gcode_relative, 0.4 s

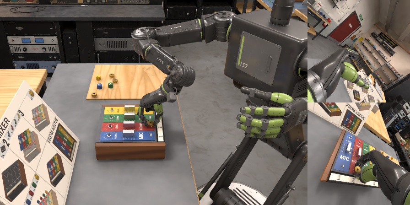R 434 -147 93, 0 2 -100, 68 -73 -2, 17, tips 15 30 124, 24 62 125, 6 62 125, -10 43 56, -22 42 51. L 469 256 419, 63 -77 9, -76 -64 -13, 96, tips 15 12 123, 21 -106 124, 4 -106 125, -13 -107 122, -28 -104 102. Base. Camera 951 600 782, -48 -68 -55, -82 57 2

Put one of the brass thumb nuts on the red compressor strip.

T1 G91 G1 X1.0 Y0.5 Z2.1 A-0.1 B-0.4 C-26.2 S19.7
T1 M100 (thumb) -4.4 -16.2 4.0
T1 M100 (index) 1.0 7.5 1.5
T1 M100 (middle) 0.1 8.2 2.0
T2 G91 G1 X-0.2 Y1.1 Z-0.1
